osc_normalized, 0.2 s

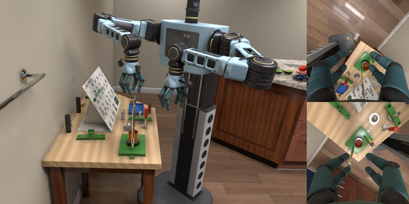R 356 -74 1068, -1 6 -100, -100 -2 0, 36, tips 19 -26 130, 19 26 131, -19 26 131, -19 -26 131. L 321 145 1061, 0 0 -100, 98 -18 0, 54, tips 18 35 131, 19 -35 131, -19 -36 131, -19 35 131. Base. Camera 1063 711 1455, -68 -62 -39, -69 72 6

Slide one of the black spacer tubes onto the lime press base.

[0.079, -0.142, 0.055, 0.059, 0.010, 0.357, 0.33, 0.000, 0.000, 0.000, 0.000, 0.000, 0.000, 0.000, 0.000, 0.000, 0.000, 0.000, 0.000, 0.000, 0.000, 0.000, 0.000, 0.000, 0.000, 0.03, 0.000, 0.000, 0.000, 0.000, 0.000, 0.000, 0.000, 0.000, 0.000, 0.000, 0.000, 0.000, 0.000, 0.000, 0.000]
